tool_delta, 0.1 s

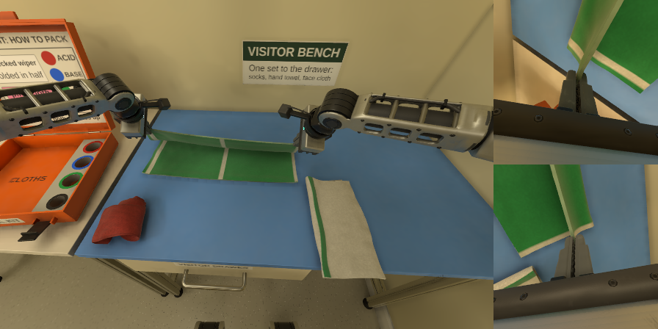R 151 386 438, -12 85 52, 13 -50 86, 2. L -313 385 494, -15 85 50, 5 51 -86, 3. Base. Head 0 48. Camera 1293, 0 74 67, 100 0 0

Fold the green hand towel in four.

R494453509500500500502 L498547511499500500498 B500500500
